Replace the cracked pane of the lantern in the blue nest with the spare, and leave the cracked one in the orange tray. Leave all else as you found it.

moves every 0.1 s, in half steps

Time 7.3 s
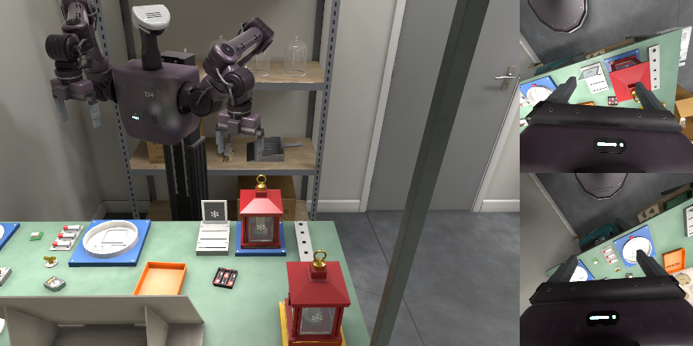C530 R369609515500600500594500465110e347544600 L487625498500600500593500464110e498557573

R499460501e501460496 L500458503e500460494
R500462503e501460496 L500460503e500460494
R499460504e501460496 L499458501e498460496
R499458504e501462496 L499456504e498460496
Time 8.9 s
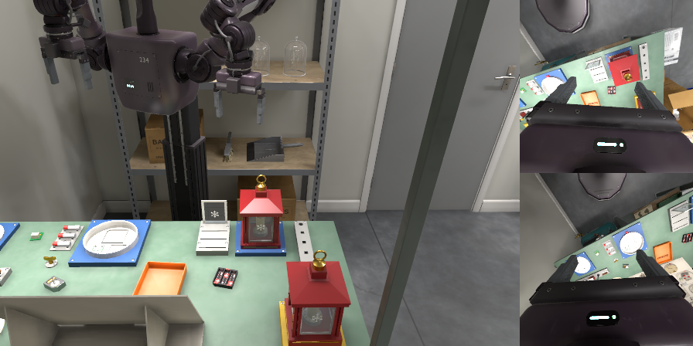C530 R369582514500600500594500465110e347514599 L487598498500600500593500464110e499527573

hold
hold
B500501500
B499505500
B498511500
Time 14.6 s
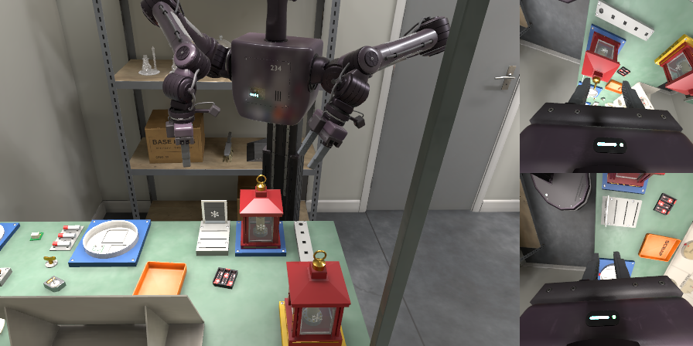C530 R449630489500600500518500402026e427535560 L530620479451587492527507404059e623548535

R466548496500530500500e466550475 L418524504488530516500
R474536498500522500500e478536483 L428526504489530517500
R485522502500514500500e487526488 L438528505491528516500
R493508502 L451532504493520510500
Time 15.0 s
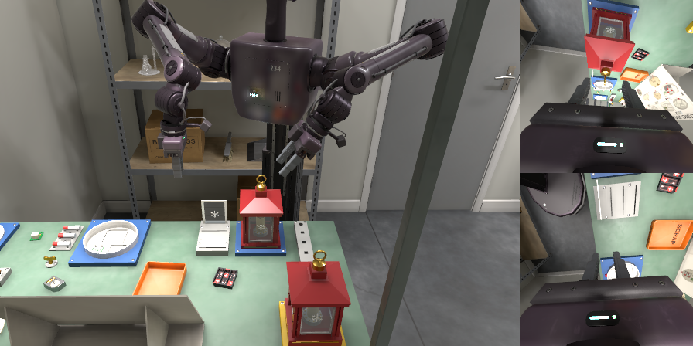C530 R444637488500600500503500400026e420543557 L514626479441580498506502400059e617548526

R497502503 L461538505496510504500
L473538503497504503500
L482532502
L492518503
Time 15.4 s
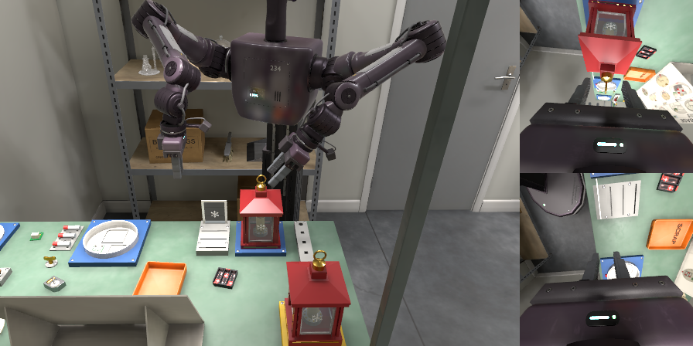C530 R444637488500600500503500400026e420543557 L509634479439579499502501400059e612548519

hold
hold
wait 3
R499498504
L499496504
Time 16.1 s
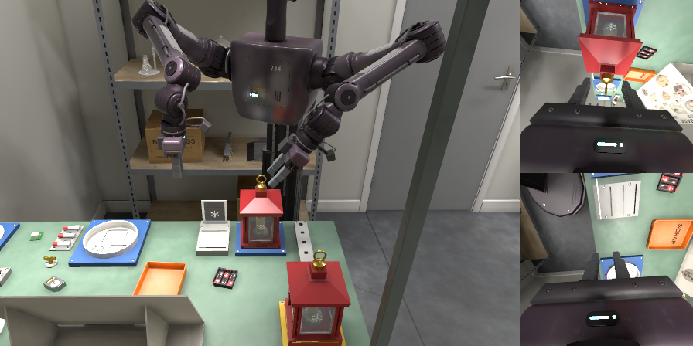C530 R444637488500600500503500400026e420543557 L509634479439579499502500400059e612548519

hold
R499498504
hold
hold
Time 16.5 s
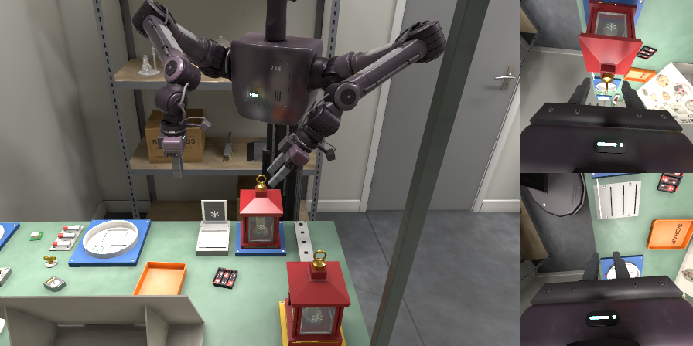C530 R444637488500600500503500400026e420543557 L509634479439579499502500400059e612548519

L489512500
L477526501499500499500
L475530501
L475528501
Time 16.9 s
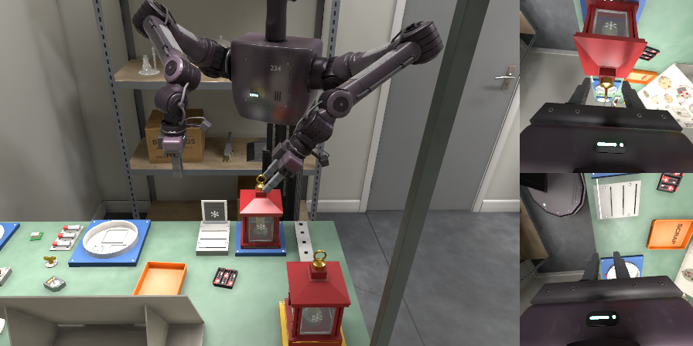C530 R444637488500600500503500400026e420543557 L505639479440580499502500400059e607548514

L479526502
L483522504
L490512502
L496502502
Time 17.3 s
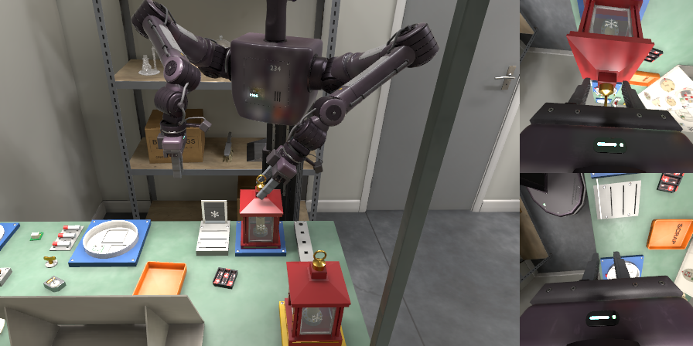C530 R444637488500600500503500400026e420543557 L501644479440580498502500400059e603548510

hold
L502498504500500500460
L500498503500500500460
L500498503500500500460
hold
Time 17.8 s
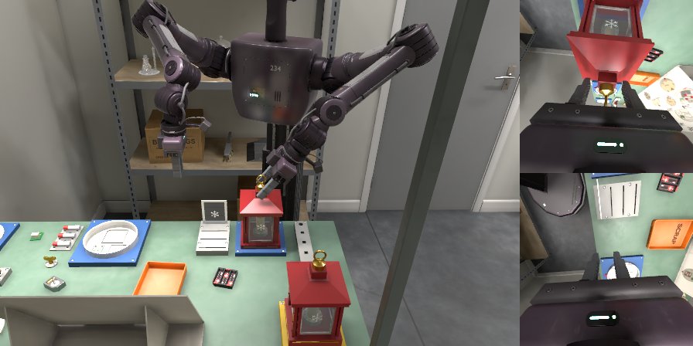C530 R444637488500600500503500400026e420543557 L502643479440580499502500400053e603549510

L500498503500500500460
L500498503500500500462
hold
hold
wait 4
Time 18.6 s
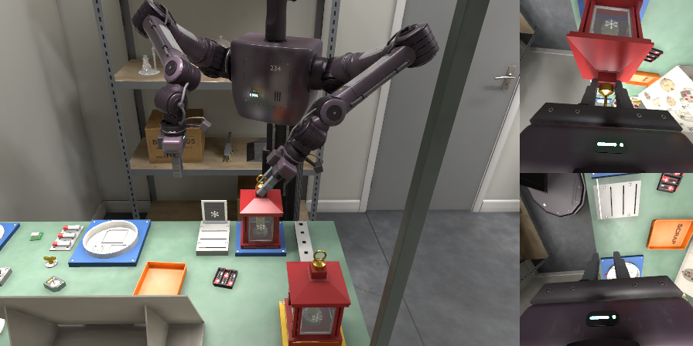C530 R444637488500600500503500400026e420543557 L502643479440580499502500400031e603549510

L499482504
L500464503
L503448500
L510444493
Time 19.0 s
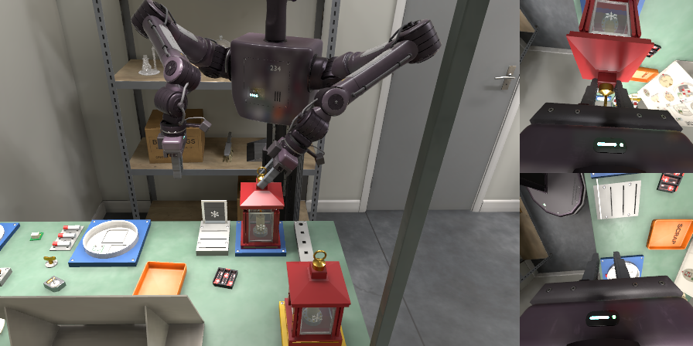C530 R444637488500600500503500400026e420543557 L502635478439580499502500400031e605547513

L531456472
R503500503 L556478448
R517500502 L567492436
R538502503 L568498432e507504504
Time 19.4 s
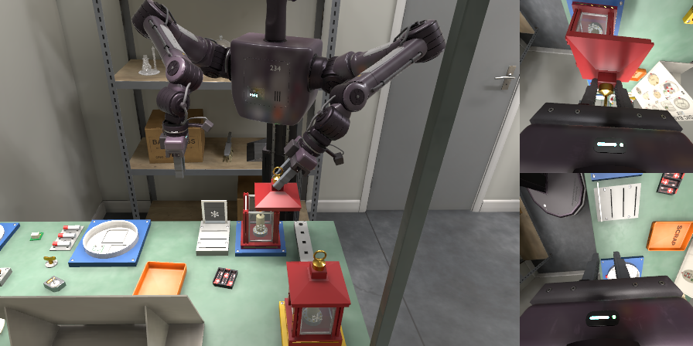C530 R447637488500600500503500400026e421543556 L514631466439580499502500400031e610547517

R564504504 L568498435
R584504506 L565496438
R595504509 L563498444
R598506509 L556500451
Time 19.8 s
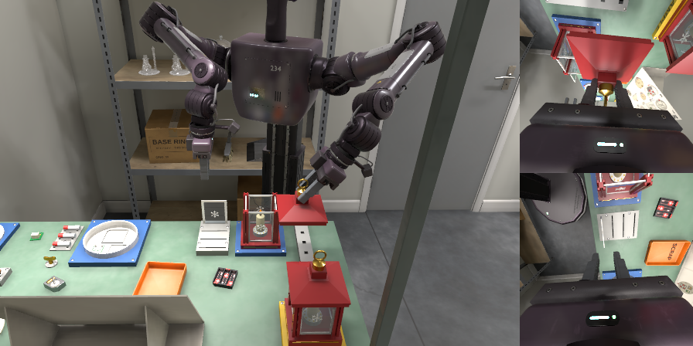C530 R466639489500600500503500400026e427544551 L529631452439579499502500400031e611548518

R599506507 L539498463
R599504507 L524498476
R599506507499502499500 L509498490
R597508507
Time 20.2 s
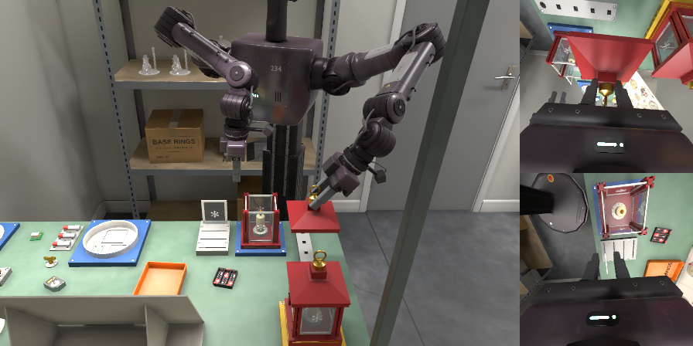C530 R489640489500600500502500400026e439546544 L534631447439580499502500400031e611549517

R587512506 L499496504
R572518507
R544524505
R519526503
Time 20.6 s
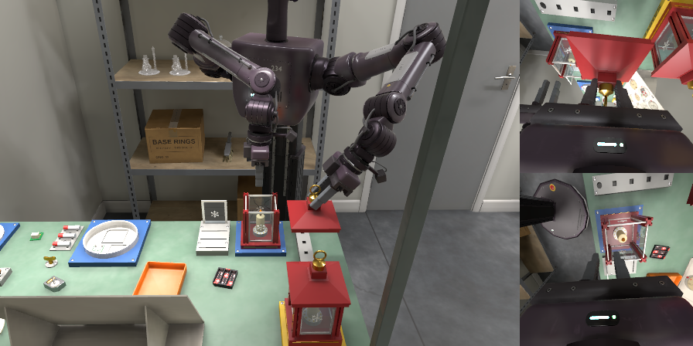C530 R502645490500600500502500400026e449549540 L534631447439580499502500400031e611549517

R504518504
hold
hold
hold
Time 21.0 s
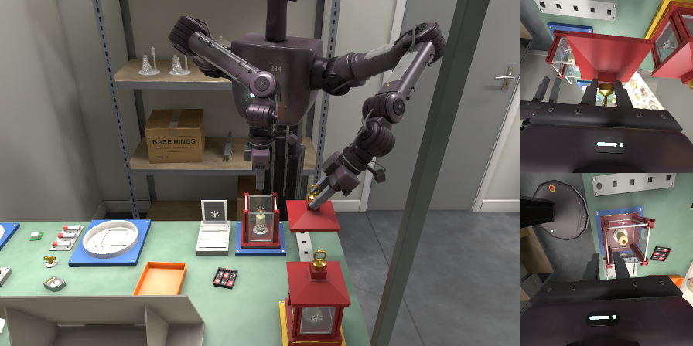C530 R502647490500600500502500400026e449551539 L534631447440580499502500400031e611549517

hold
hold
R499518501
R499536499500498500500
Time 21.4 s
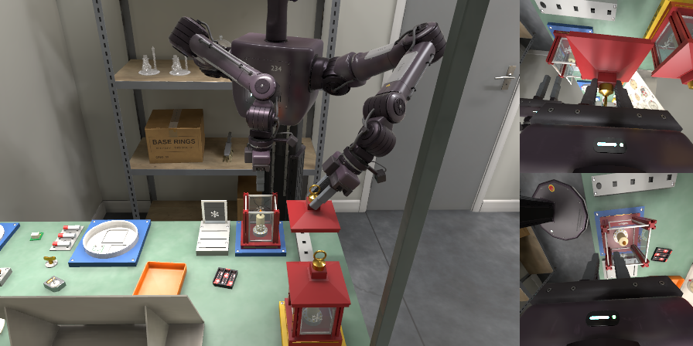C530 R503649490500600500502500400026e450552538 L534631447440580499502500400031e611549517

R499542501
R499538501
R499536504
R500530503
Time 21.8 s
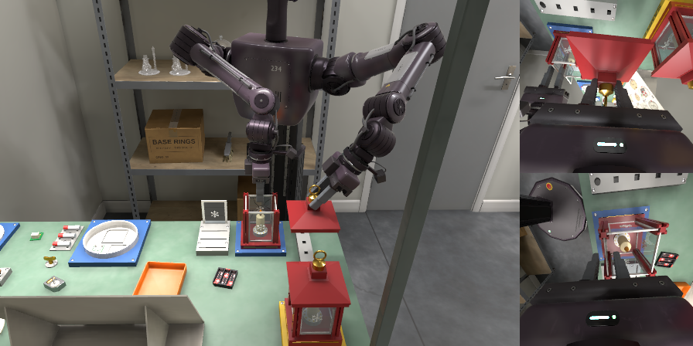C530 R503658490500600500503500400026e450557536 L534631447440580499502500400031e611549517

R500516503
hold
hold
R499498504500500500474
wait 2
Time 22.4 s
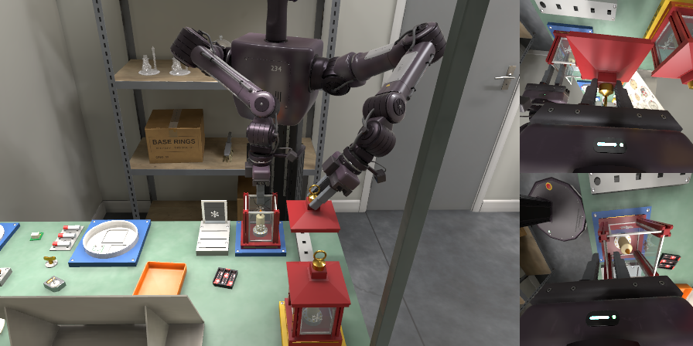C530 R503659489500600500503500400022e451558535 L534631447440580499502500400031e611549517

hold
hold
hold
hold
hold
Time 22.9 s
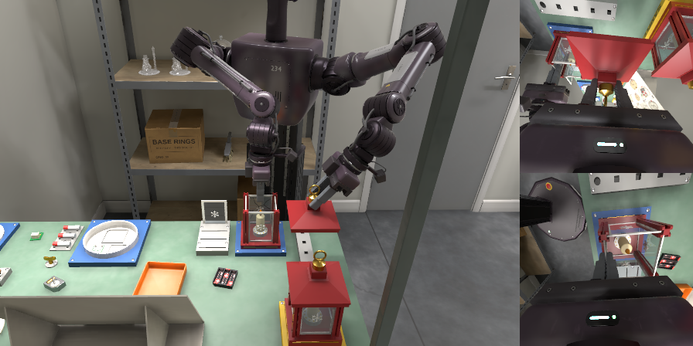C530 R503659489500600500503500400001e451558535 L534631447440580499502500400031e611549517

R497486503
R497472503
R499454504
R500438506
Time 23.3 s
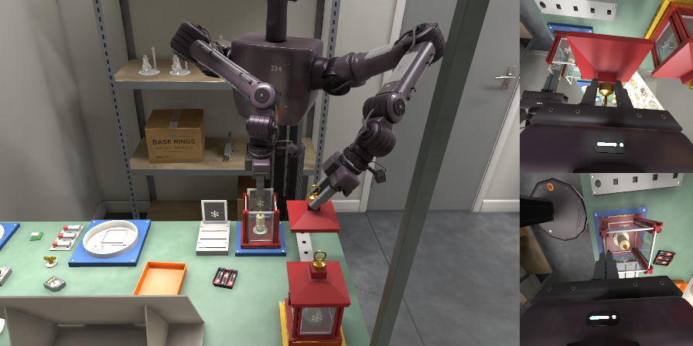C530 R503652489500600500503500400001e450555537 L534631447440580499502500400031e611549517

R499422504
R500412503
R499408501
R496412499499500501500
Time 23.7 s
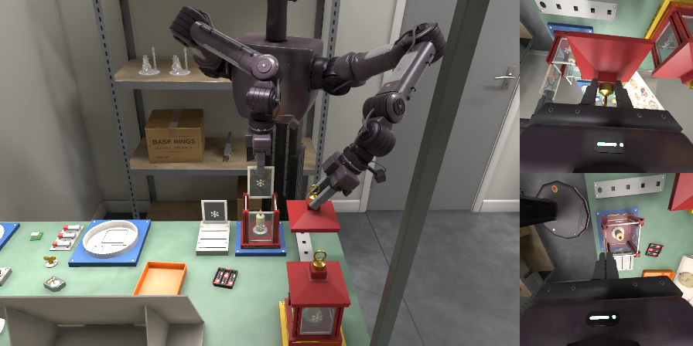C530 R503633489500600500503500400001e450545542 L534631447440580499502500400031e611549517

R478422483492502500500
R460438461484502499500
R439474442480502501500
R426506430480502501500
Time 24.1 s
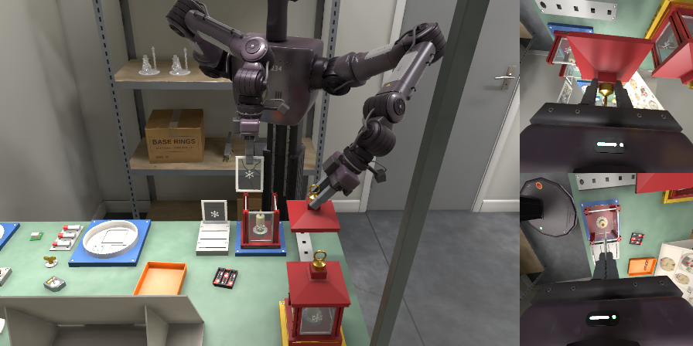C530 R493623479499599488502488401001e447540546 L534631447440580499502500400031e611549517

R422522425483504501500
R425524425483504501500
R426526427483502501500
R425524428483502501500
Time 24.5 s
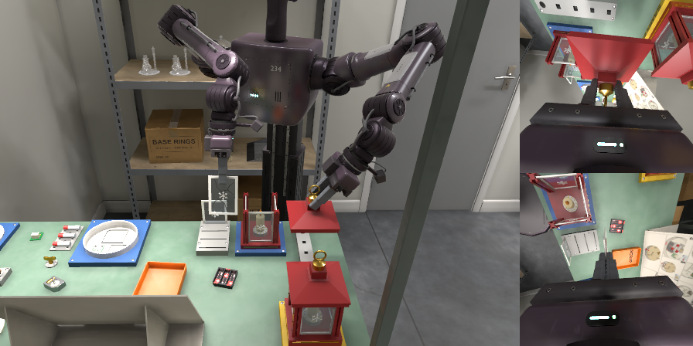C530 R476629461499597476499476403001e442544544 L534631447440580499502500400031e611549517

R425524428483502501500
R425524428482502499500
R425524428482502499500
R423524427483502501500
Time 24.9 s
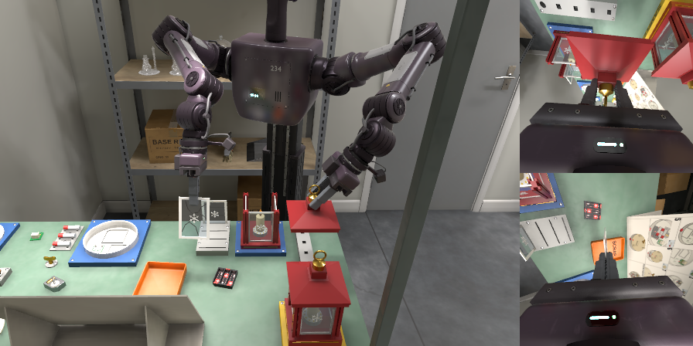C530 R459635444498593464498464407001e438552541 L534631447440580499502500400031e611549517

R426524427483502501500
R428526428482502499500e499562472
R432538435482502499500
R442550444484502499500
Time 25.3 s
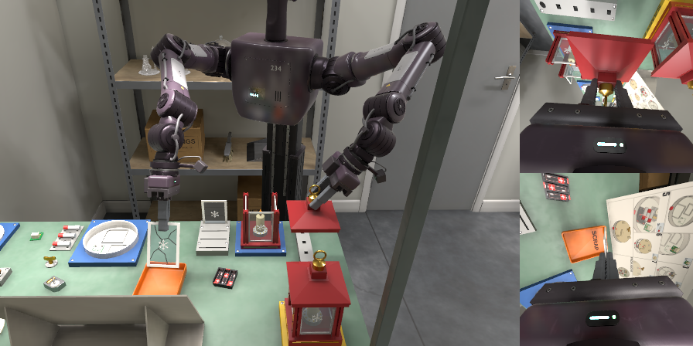C530 R444643428498588453496453412001e436563537 L534631447440580499502500400031e611549517

R459562462490502499500e515582475
R476568478
R490562493
R499542501
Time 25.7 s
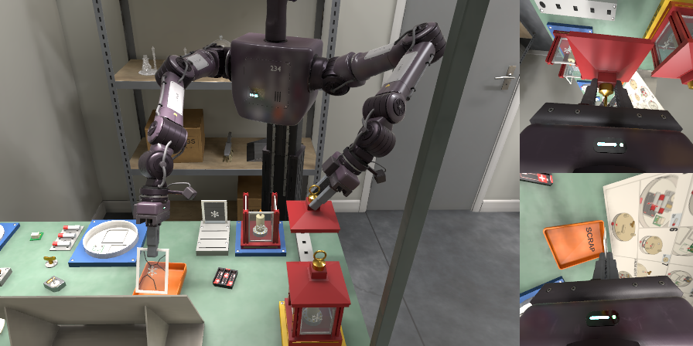C530 R439657423498587451496451413001e439577533 L534631447440580499502500400031e611549517

R502520507
hold
hold
hold
hold
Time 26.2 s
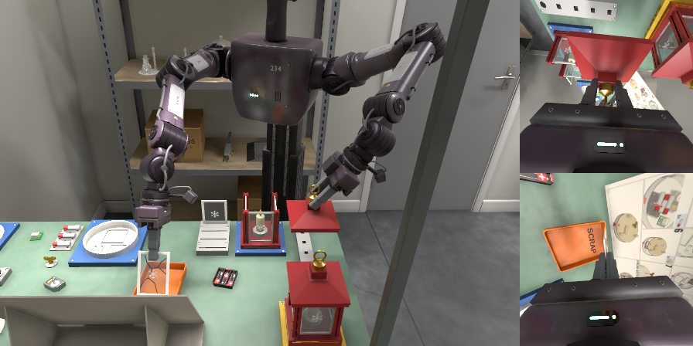C530 R439658423498587450496450413001e439579533 L534631447440580499502500400031e611549517

hold
R500498508
R499498510
hold
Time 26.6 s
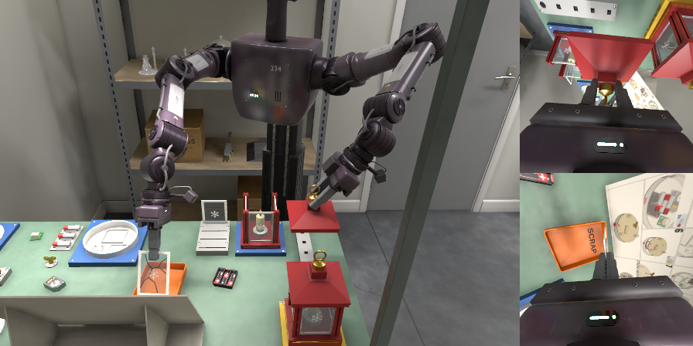C530 R439658423498587450496450413001e438578533 L534631447440580499502500400031e611549517

hold
hold
R497514506
R496530504499500501500
R496534504
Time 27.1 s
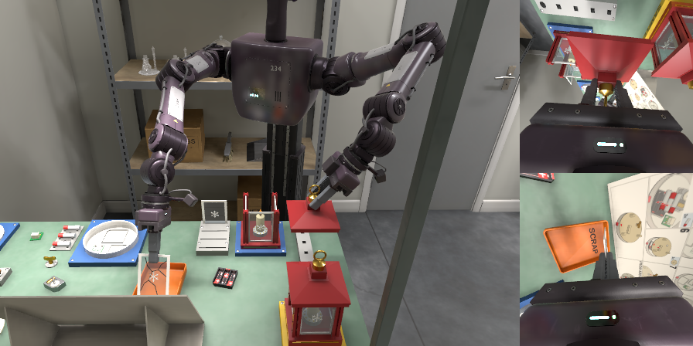C530 R439662423497587450496450413001e439581533 L534631447440580499502500400031e611549517

R496528502
R496526502
R497518500500500500529
R500508503
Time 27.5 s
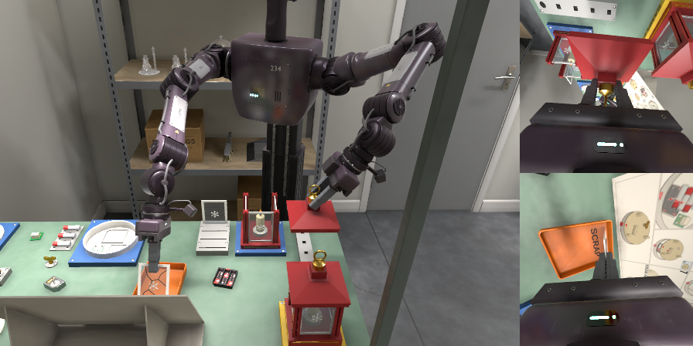C530 R438668422497587450496450413001e442587532 L534631447440580499502500400031e611549517

hold
hold
R498498509
hold
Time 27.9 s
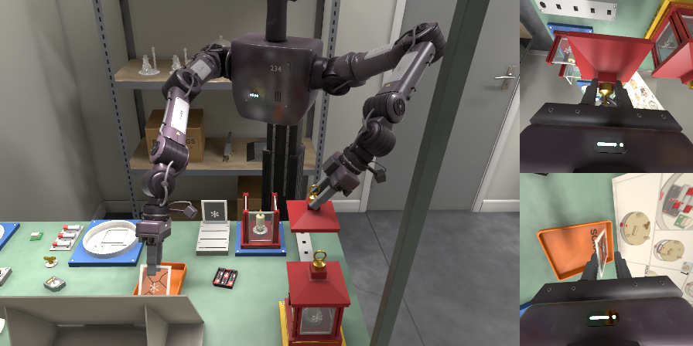C530 R438668422497587450496450413030e443587532 L534631447440580499502500400031e611549517

R499500510
R501512520
R500524530
R499534537
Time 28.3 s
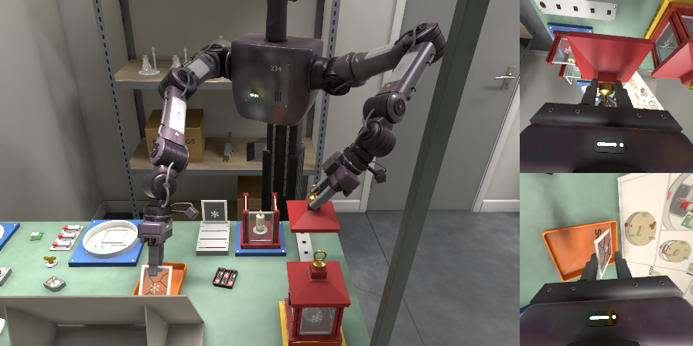C530 R438671425497587450496450413030e439586533 L534631447439580499502500400031e611549517

R500538538
R501536531
R501532525
R502526521
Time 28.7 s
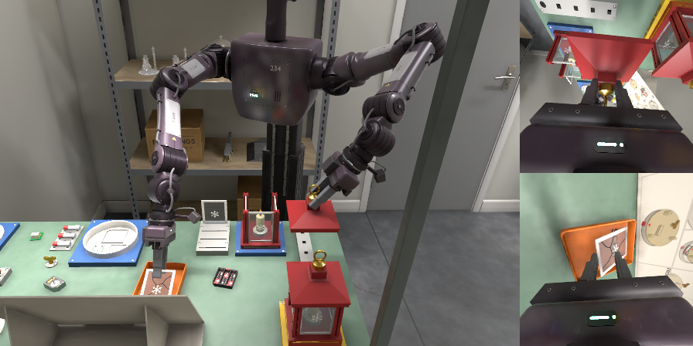C530 R439680431497587450496450413030e433587535 L534631447440580499502500400031e611549517

R499520518
R499510518
R499504518
R499500513
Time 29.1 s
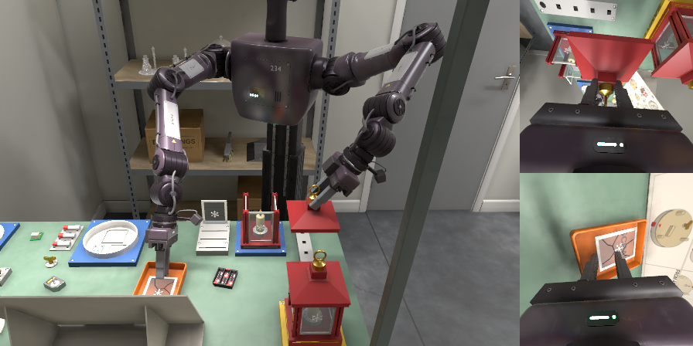C530 R439683434497587450496450413030e430587536 L534631447440580499502500400031e611549517

R499498507
hold
hold
hold
hold
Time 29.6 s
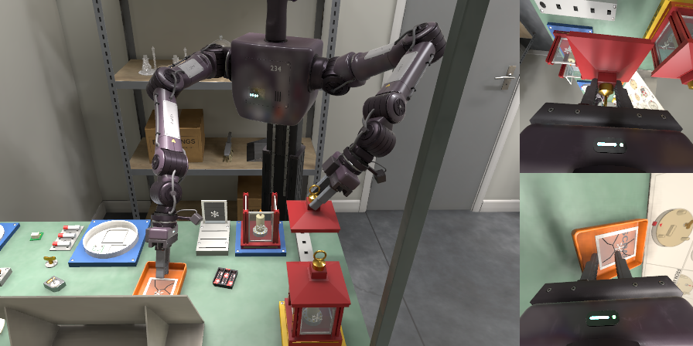C530 R439683434497587450496450413030e430587536 L534631447440580499502500400031e611549517

hold
R497498503
hold
hold
R499484504
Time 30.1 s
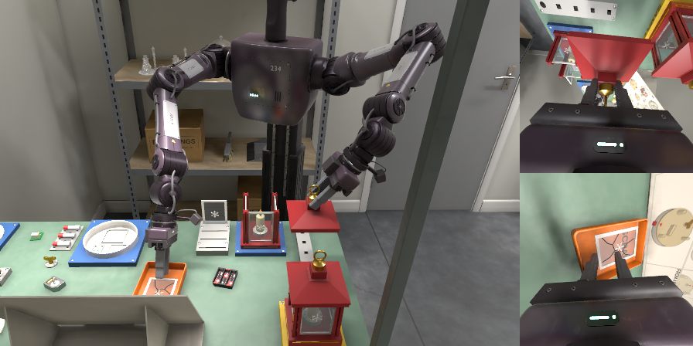C530 R439683434497587450496450413030e430587536 L534631447440580499502500400031e611549517

R499470507
R499460510
R500456511
R510444528508500500500
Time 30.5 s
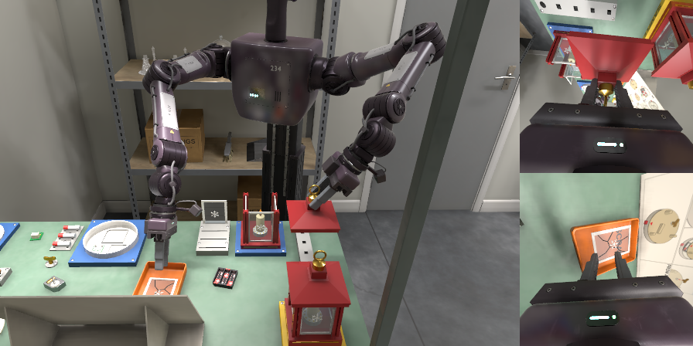C530 R439675435497587450496450413030e427581537 L534631447440580499502500400031e611549517

R522436550520498499500
R534444572524496500500
R542460590525496499500
R545470596525496499500
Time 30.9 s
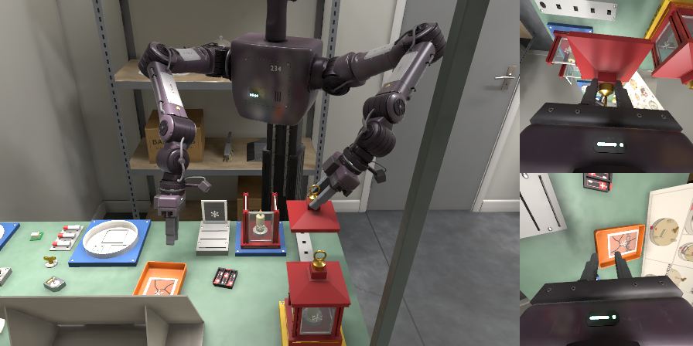C530 R446664449498594465498465407030e425568540 L534631447439580499502500400031e611549517

R547474597524496500500
R547476600524498500500
R548476598524498498500
R547476597524496498500
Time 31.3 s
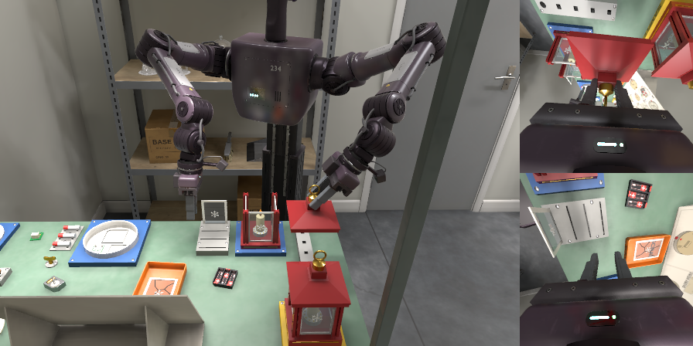C530 R457658470499598481500481402030e423560544 L534631447440580499502500400031e611549517

R545476596524496500500
R540480586524496500500
R534488575523498499500
R525498553
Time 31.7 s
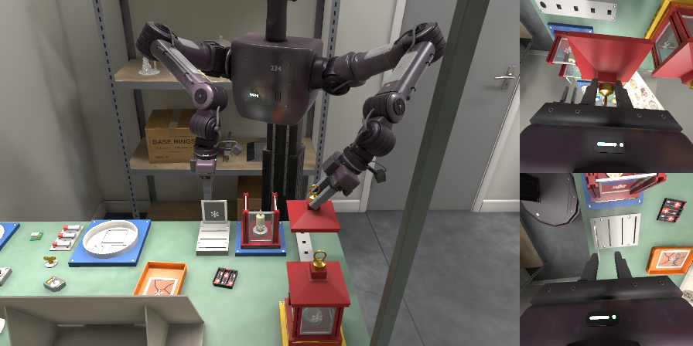C530 R466654488499600498503498400030e424556546 L534631447440580499502500400031e611549517

R516508533
R505508518
R500502508501498499500
hold
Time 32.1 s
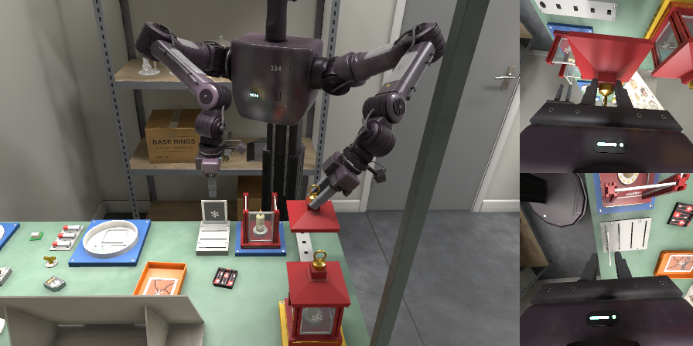C530 R468655492500600500503500400030e423557546 L534631447440580499502500400031e611549517

R500498503500500500500
hold
R500500503
R499512504
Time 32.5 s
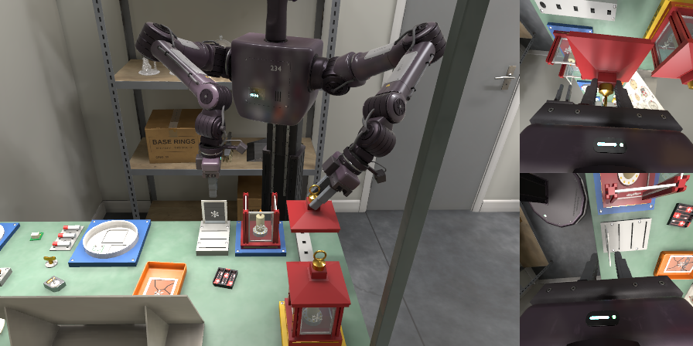C530 R468655492500600500503500400030e423557546 L534631447440580499502500400031e611549517

R499526504
R500534503
R499536501
R499530501
